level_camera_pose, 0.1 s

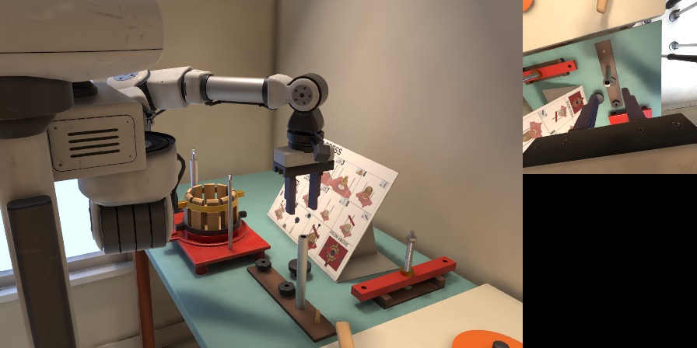R 86 340 810, 0 100 1, -88 0 -47, 42. Base. Camera 1349, 1 32 95, 100 -2 0
R522585452500600501412500453042 B500500500

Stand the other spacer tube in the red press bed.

R522590453
